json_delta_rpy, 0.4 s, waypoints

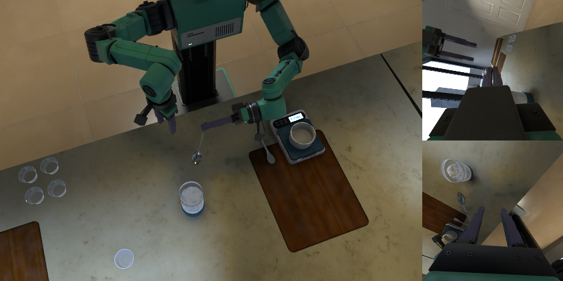R 476 -263 309, 1 0 -100, -87 -49 -1, 39. L 489 -150 244, -8 -99 -10, -34 12 -93, 2. Camera 1028 -318 1363, -40 14 -91, 33 94 0

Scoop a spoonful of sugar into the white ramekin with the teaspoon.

{"right": {"position": {"x": -0.1, "y": 0.5, "z": 0.1}, "rotation": {"roll": -0.1, "pitch": -0.1, "yaw": 0.0}}, "left": {"position": {"x": 23.9, "y": -45.7, "z": 4.6}, "rotation": {"roll": 4.0, "pitch": 6.6, "yaw": 16.7}, "grip": 0.00}}
